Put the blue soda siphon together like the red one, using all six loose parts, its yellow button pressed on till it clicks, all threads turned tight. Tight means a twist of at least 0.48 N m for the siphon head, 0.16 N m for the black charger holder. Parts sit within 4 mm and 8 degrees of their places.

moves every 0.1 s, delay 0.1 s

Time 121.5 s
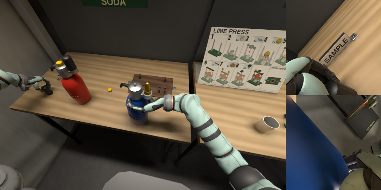C552 R491594321425500566434500425058t507503605i518580606m503567605e577611252 L355626364500600500480500402026t513479604i518442605m503440605e383558282 E512543

hold
Rt510529498 L502496499
L502490499
Rt511529498 L501482499
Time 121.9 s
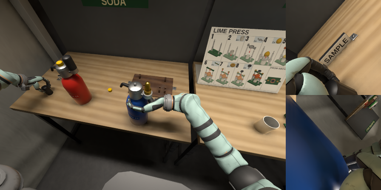C552 R491594321425500566434500425057t508503604i517579606m503566605e577611252 L355626364500600500480500402026t513479604i518442605m503440605e383558282 E512543

L500468499503502501500
Rt512529498 L501454499505503502500
L502444498506505502500
L502439498506507502500
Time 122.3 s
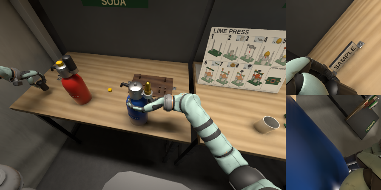C552 R491594321425499566434500425057t509503605i517579606m503566605e577611252 L355610364498600505477504403026t513479604i518442605m503440605e378545275 E512543

Rt512529498m500490498 L503438498506509502500
L504438498506509503500
Rt513530497i499477500 L506438497506510503500
L509438496505511503500
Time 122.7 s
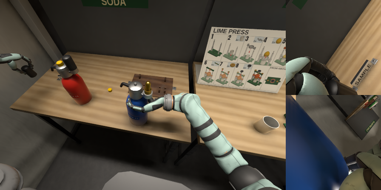C552 R491594321425499566434500425057t510503605i517579605m502566605e577611252 L356583364495599515464512407026t513479604i518442605m503440605e376533270 E512543

L513439495505511503500
L518441494505512504500
L524444491504514505500
L531448489503515505500
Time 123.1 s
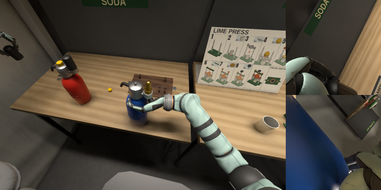C552 R491593322425499566434500425057t510503605i516579605m502566605e577611252 L361560362493597522450516415026t513479604i518442605m503440605e377527267 E512543

L538454487503516505500
L544460485502517505500
L550468483501517505500
Rt513530497m501491498 L554476482500517505500
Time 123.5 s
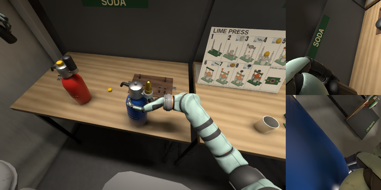C552 R491593322425499566434500425057t510503605i516579605m502566605e577611253 L377540357490595529430514430026t513479604i518442605m503440605e377521262 E512543

L556481482500516505500
L558486482499516505500
L559490481498516504500
L560493481497516504500
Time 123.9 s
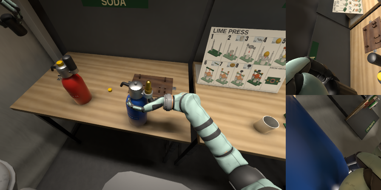C552 R491593322425499566434500425057t511503605i516579605m502566605e577611253 L403531348489594531413506452026t513479604i518442605m503440605e377519260 E512543

L560496481497516504500
L560498481497516503500
L560500481497515503500e508505525
L560501481496515503500
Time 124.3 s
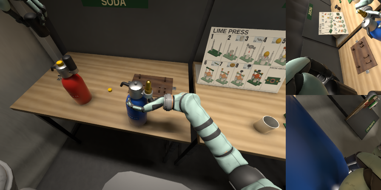C552 R491593322425499566434500425057t511503605i516579605m502566605e577611253 L426529340490595531404499471026t513479604i518442605m503440605e378521266 E512543

L560502480495515503500
L560504481495514502500
L560506481495514502500
L560507481494514501500
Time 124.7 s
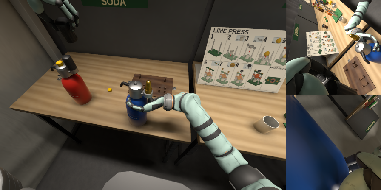C552 R491593322425499566434500425057t511503605i516579605m502566605e577611253 L454531331491596527400492494026t513479604i518442605m503440605e387523285 E512543

L560508481494514501500
L559510481493514501500
L558513482492514500500
L557516482491513499500
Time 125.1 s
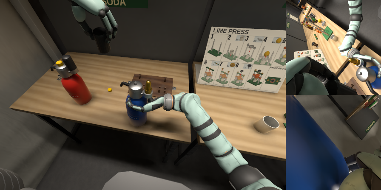C552 R491593321425499566434500425057t511503605i516579605m502566605e577611253 L479535322493598519402490516026t513479604i518442605m503440605e403525301 E512543

L553521483490512498500
L547526485490511497500
L533526490491508497500
L519524494492504497500
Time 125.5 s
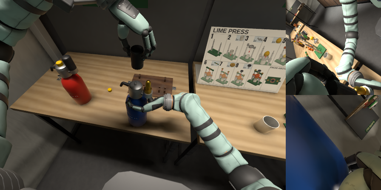C552 R491593321425499566434500425057t511503605i516579605m502566605e576611252 L500544315497600507406495534026t513479604i518442605m503440605e417532310 E512543

L509518497494502497500
L504511499
Rt513529497m501492499 L501505500
L501501500499500500500
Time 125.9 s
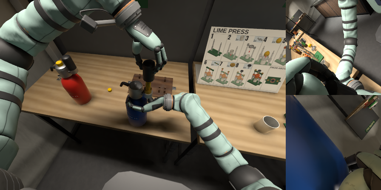C552 R491593321425499566434500425057t511503605i516579605m502566605e577611252 L504551314500600500407500536026t513479604i518442605m503440605e418537311 E512543

hold
hold
L500499500
hold
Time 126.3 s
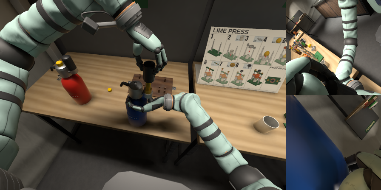C552 R491593321425499566434500425057t512503605i516579605m502565605e577611252 L504552314500600500407500536026t513479604i518442605m503440605e418537311 E512543

L499500500
L499500501
L499500501
hold
hold
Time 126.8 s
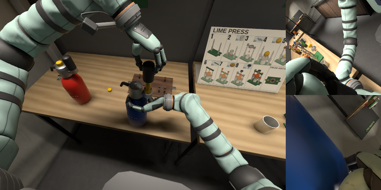C552 R491593321425499566434500425057t512503605i516579605m502565605e577611252 L503552314500600499407500536026t513479604i518442605m503440605e418537311 E512543

L501499502499500501500
L502500504
L503500505499500501500
L502500505498500502500
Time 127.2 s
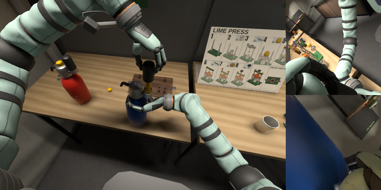C552 R491593321425499566434500425057t512503605i515579605m502565605e577611253 L504552315499600498407500536026t513479604i518442605m503440605e419537312 E512543

L501502503
Rt511529497 L500506500
L500508499
L500510499
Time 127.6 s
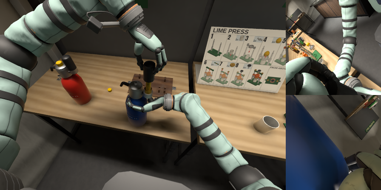C552 R491593321425499566434500425057t512503605i515579605m502565605e577611252 L504554316497600497407499536026t513479604i518442605m503440605e420537312 E512543

L500512500
L499514500
L499514499
L500514499
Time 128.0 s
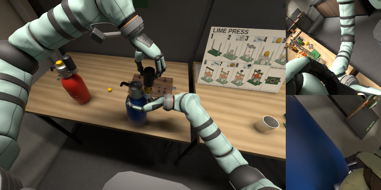C552 R491593321425499566434500425057t512503605i515579605m502566605e577611252 L504559316497600497407499536026t513479604i518442605m503440605e419540312 E512543

L500512500
L500511499
L500506499
hold
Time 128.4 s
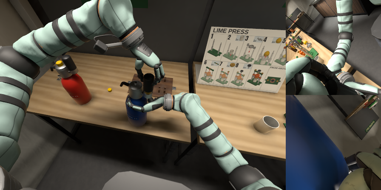C552 R491593321425499566434500425057t512503605i515579605m502566605e577611252 L504566316498600497407499536026t513479604i518442605m503441605e417544311 E512543

hold
hold
L500500501499523499500t502472489i499518495
L499501502498546498500t502473490i499517495
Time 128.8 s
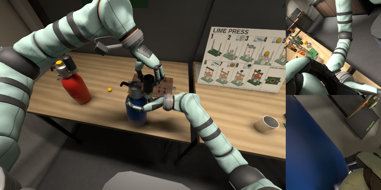C552 R491593322425499566434500425057t512503605i515579605m502566605e577611253 L503566316497600497413499549026t513479604i518441605m503441605e420543312 E512543

L500501502498554497500t501474491i500516496m500511496
Rt510528497m501493499 L501501502498555497500t501475491
L501501502498555497500t501476491
L501501502498555497500
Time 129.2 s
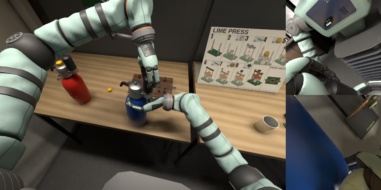C552 R491593321425499566434500425057t512503605i515579605m502566606e576611253 L503566317499600495476505597026t513479604i519441605m503440605e435534315 E512543

L501501502498555498500t501477492i499515495
L501500502498555498500
L502500502498555497500m501510496
L502500501499555497500e539455478
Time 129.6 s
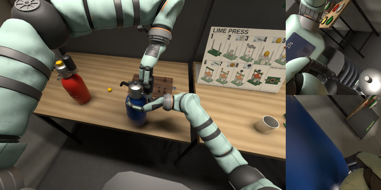C552 R491593322425499566434500425057t512503605i515579605m502566606e576611253 L503566317499600492556507583026t513479604i519442605m503441605e454517311 E512543

L501500501499555497500
L501500501498555498500
L501500501498554498500
L501500500498555497500
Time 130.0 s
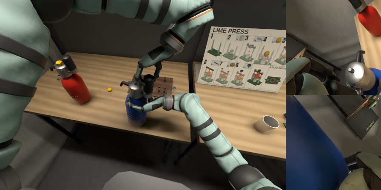C552 R490593321425499566434500425057t512503605i515579605m502566606e576611253 L504566317496600492597506524026t513480604i519442605m503441605e463505304 E512543

L501500500498555497500
L501500500498554497500i498514496m500510497
L501500499498554496500e474492500
L500500498498554496500
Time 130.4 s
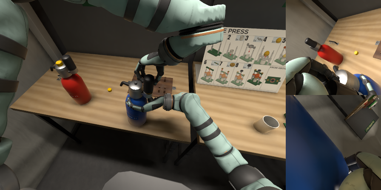C552 R491593322425499566434500425057t512503605i515579605m502566606e576611253 L505566317494600493576500435026t513480604i517442605m503441605e457496300 E512543

L500500499498553497500
L500500499498553497500
L499500498497554497500
Rt509528498 L499500498497554497500
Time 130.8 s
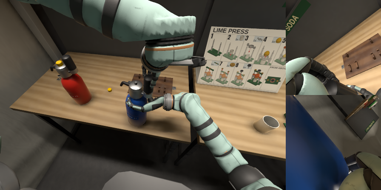C552 R491593321425499566434500425057t512503605i515579605m502566606e576611253 L505566316493600495504496400026t513480604i517442605m503441605e439496301 E512543

L498500499497553497500
L498500499497553497500
L498500500497554497500
L498500501497550496500
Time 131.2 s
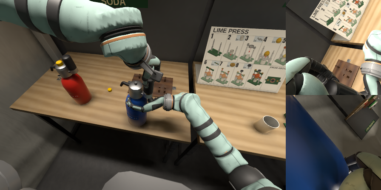C552 R491593321425499566434500425057t511503605i515579605m502566606e577611252 L505566315493600498429494430026t513480604i517442605m503441605e418505301 E512543

L499500501498530497500
L500500501499510499500
L501500501
hold
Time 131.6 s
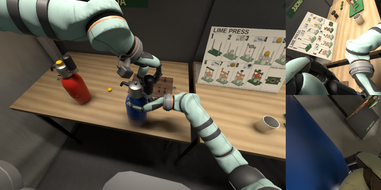C552 R491593321425499566434500425057t511503605i515579605m502566606e577611253 L504566316495600498412495452026t513480604i517441605m503441605e413509301 E512543

Lt500482495i500511498m501507498
Lt500494499i500504500m500503500
L500500500499499500500t500501500i500499500m500499500
Lt500501500m500499500
L501500501500495500500t500501500i500498500m500498500
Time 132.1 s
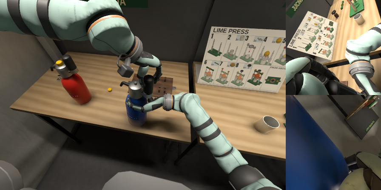C552 R491593321425499566434500425057t511503605i515579605m502566606e577611253 L504566316495600497413494452029t513482604i517440605m503440605e413510301 E512543

L501500501501477501500t500502500i500498500m500498500
L502500500501458503500t500506500i500494500m500495500
L503499500502449503500t500508500i500493500m500493500
L503499501503447503500t500506500m501495500
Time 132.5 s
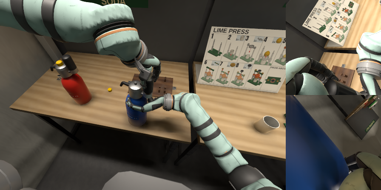C552 R491593321425499566434500425057t511503605i515579605m502566606e577611252 L505567316494600496441493419037t513485604i517436605m503436605e419506301 E512543

L502499502503447503500t500503500i500498500m501498500
L501499503503446503500
L501499502503446503500
L500499501502446503500
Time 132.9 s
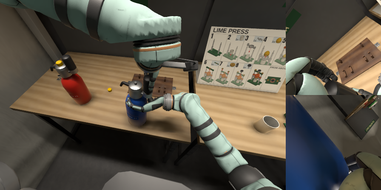C552 R491593321425499566434500425057t511503605i515579605m502566606e576611253 L505567317494600495528496404045t513490604i517432605m503432605e444496301 E512543

L500499501502446503500t500499500
L499499501502447503500
L499499501502447503500
L498499501502447503500
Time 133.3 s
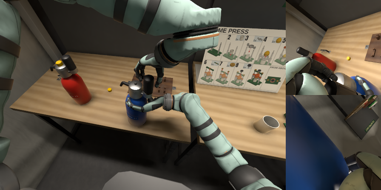C552 R491593321425499566434500425057t511503605i515579605m502566606e576611253 L504566317496600493589501455044t513489604i517432605m504432605e459497300 E512543

L498499500502448503500
L498500500502448503500e508520511
L498500500502448503500
L498499500502448502500
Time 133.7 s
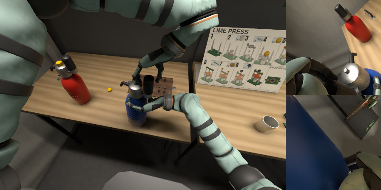C552 R491593321425499566434500425057t511503605i515579605m502566606e576611253 L504567317497600493597505524044t513489604i517432605m504432605e463503303 E512543

L498499499502447502500
L498500499502447503500
L498500499502448503500
L498500498502447502500
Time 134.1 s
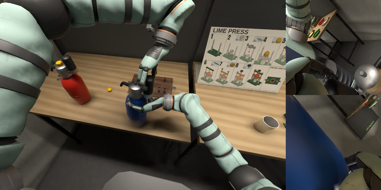C552 R491593321425499566434500425057t511503605i515579605m502566606e576611252 L504567317498600495549506587044t513489604i517432605m504432605e455514310 E512543

L499499498502447502500
L499499498502447502500t500497500i500503500m500503500
Rt508528498i502477500m500493499 L500499498502446502500i500502500m500501500
L502499498501450502500t500490499i500506499m500504499
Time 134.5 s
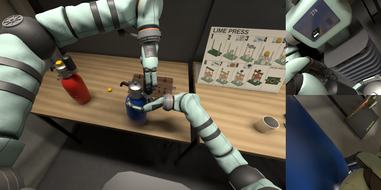C552 R491593321425499566434500425057t511503605i515579605m502566606e577611252 L503567316497600497461502592041t513487604i517434605m504434605e432531314 E512543

L502499498501469501500t499496500i501504500m500505500
Lt499496500i501505500m500505500
L502499500500499499500t500502500i500504500m500504500
L502499500t500502500i500505500m500505500
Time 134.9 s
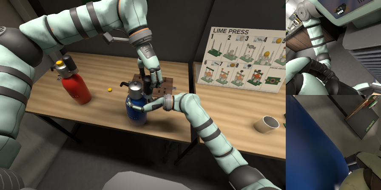C552 R491593321425499566434500425056t511503605i516579605m501565606e577611252 L504566316498600497437501578031t513483604i518439605m504439605e426534313 E512543

Li500499500m500505500
Lm500505500
Lt501493499i500504499m500501499
Lt501486497i499510498m500503498
Lt501489498i499508498
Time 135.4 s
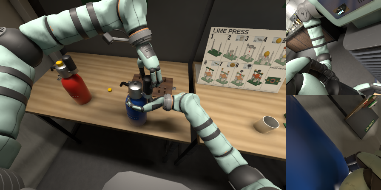C552 R491593321425499566434499425056t510503605i516579605m501565606e577611252 L504566316498600496438502578031t513484604i518440605m503442606e426534313 E512543

L500499500500503500500t501488498i500508499m500505499
L500499500499522499500t501486497i500509498m500505498
L500500500499543498500t501485497i500510498m500506498
L501500501498552498500t500484496i499511497
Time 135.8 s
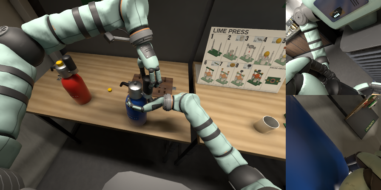C552 R491593321425500566434500425056t510503605i516579605m501565606e577611252 L504567316499600496457503590027t513482604i518442605m503442605e433531314 E512543

L501500501498553498500t500482495i499513496m501507498
L500500501499553498500t501480495i499514496
L500499501499554498500t501479494i499515496m501508498
L500499501498554498500
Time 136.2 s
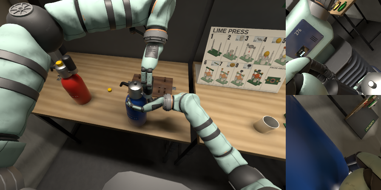C552 R490593321425499566434499425056t510503605i516579605m501565606e576611252 L503567316498600494526506596027t513481604i518442605m503442605e447522313 E512543

L501500501498554497500t501481495i500513497m500507498
L501500501498554497500t500486497i500510497m500506498
L500500501498554497500
L500500501498553497500
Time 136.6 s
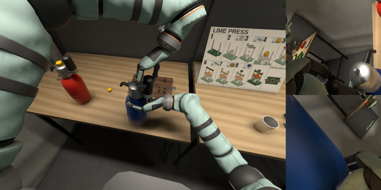C552 R490593322425499566434499425056t510503605i516579605m501565606e576611253 L503567317497600493588506547027t513482604i518442605m503442605e461507306 E512543

L500500501498553498500t501484496
L501500500498553498500t502481495i499511497
L501499500498553497500t502478494i499512497m501507498e480490498
L501499500498553497500t502477493i499513496
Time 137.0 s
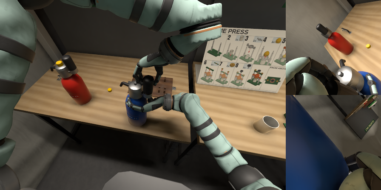C552 R490593322425499566434499425056t510503605i516579605m501565606e576611253 L504567317495600493595503468027t512482604i518443605m503442605e461498301 E512543

L500500500498553497500
L500500500497552497500
L500499500497552497500
L501499500498552497500
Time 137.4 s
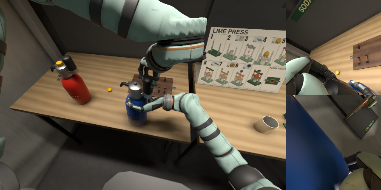C552 R491593322425499566434499425056t510503605i516579605m501565606e576611253 L504567317494600495541498409027t512482604i517443605m503442605e447496301 E512543

Rt509528497i500476500m501495499 L500500499498552497500
L500500499497553497500
L499500500497553497500
L499500500497552497500
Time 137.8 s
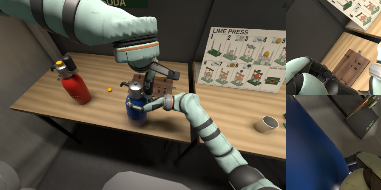C552 R491593322425499566434500425056t510503604i515579605m501565606e577611253 L505567316494600497452494412027t513481604i517442605m503442605e422504301 E512543

L499500500497548497500
L500499501498530498500
hold
R502503500 Lt500482495i500512497m500507498
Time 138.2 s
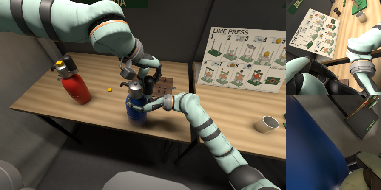C552 R491593322425500566434500425056t510504604i515579605m501565606e577611252 L504567316495600498412495452027t513481604i517442605m503442605e414510301 E512543

Lt500486496i500510497m500505498
Lt500489498i500507498m500504499
Lt500496499i500503499m501501499
Lt500499500i500499500m500499500
L501499500500499500500t500501500i499499500m500498500
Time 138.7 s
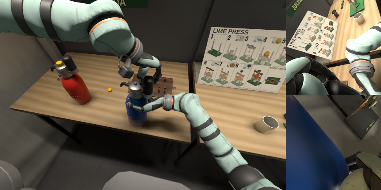C552 R491593322425499566434500425056t510504604i515579605m501565606e577611252 L504567316495600498413495452028t513483604i518442605m503442605e413510301 E512543

L501499500500495500500t500501500i499498500m500498500
L501500500500478501500t500502500i500498500m500497500
L501500501501459502500t500505500i500494500m500494500
L502499500502450503500t500506500i500493500m500493500
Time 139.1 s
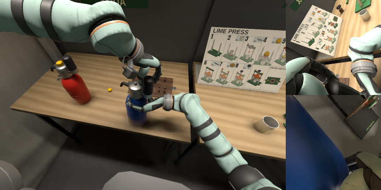C552 R491593322425499566434500425056t510504604i515579605m501565606e577611252 L504567316495600496421494439033t513485604i517440605m503439605e415508301 E512543

L502498501503447503500t500504500
L501498501503447503500t500501500
L501499501502447503500
L500499501502447503500
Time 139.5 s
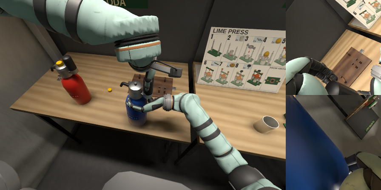C552 R491593322425499566434500425056t510504604i515579605m501565606e576611253 L504567317495600495487494401044t513490604i517433605m503433605e432499302 E512543

L499499500502447503500
L499499500502446503500
L499499500502447504500
L499499500502448504500
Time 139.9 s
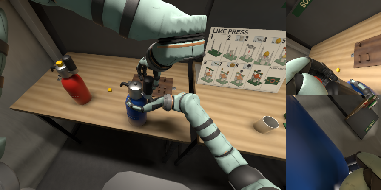C552 R491593322425499566434500425056t510504604i515579605m501565606e576611253 L504567317496600493570498429044t513489604i517433605m503432605e455497301 E512543

L499499499502448503500
L499500499502448503500
L499500500502448503500e508520510
L499499500502448502500
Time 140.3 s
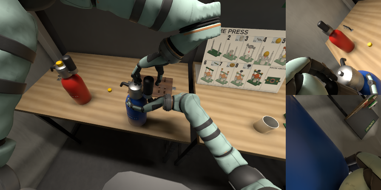C552 R491593322425499566434500425056t510504604i515579605m501565606e576611253 L504567317496600493600504502044t513489604i517433605m503432605e462503303 E512543

L498499499502448502500
L498500499502448502500
L499500499502448502500
L499499499501448503500
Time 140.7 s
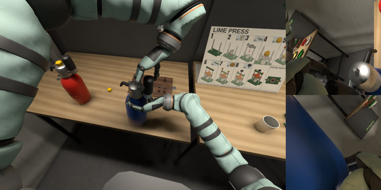C552 R491593321425499566434500425056t510504604i515579605m501565606e576611252 L504567316499600494568505573044t513489604i517433605m503432605e455514310 E512543

L499500499501448503500
L499500498502447502500
L499499499502447502500t500496500i501502500m500503500
L500499499502447502500t500495500m500501500e456530500
